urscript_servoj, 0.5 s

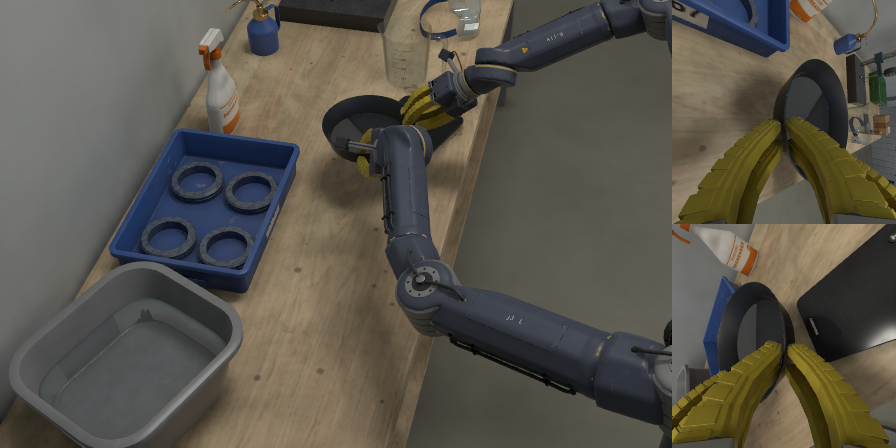R joints 105 50 -126 90 -117 25 -79, 783 -349 141, 70 26 -67, -46 -56 -69, 4. L joints 76 -4 -75 59 -148 61 81, 807 -210 142, 59 -45 -67, 27 -67 69, 3. Camera 15 1159 1554, 38 -59 -71, -86 -50 -5
servoj([1.8318, 0.8802, -2.1973, 1.5735, -2.0363, 0.4335, -1.3803]) # right
rq_move(246) # right
servoj([1.3278, -0.0643, -1.3105, 1.0369, -2.5864, 1.0724, 1.4133]) # left
rq_move(249) # left

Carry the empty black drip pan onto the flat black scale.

servoj([1.6807, 1.0390, -2.1202, 1.4994, -1.7993, 0.3210, -1.7145]) # right
rq_move(255) # right
servoj([1.3009, -0.2945, -1.4496, 0.7592, -2.5499, 0.8818, 1.5521]) # left
rq_move(255) # left
